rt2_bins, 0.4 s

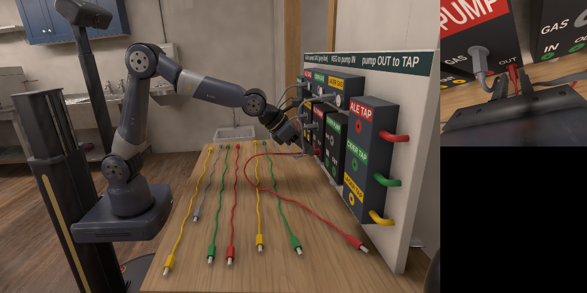R 683 -42 114, 71 -2 -71, -3 -100 0, 26. Base. Camera 490 -758 404, -10 94 -34, 99 7 -10

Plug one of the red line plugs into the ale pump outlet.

0 91 129 156 128 126 121 166 128 128 128
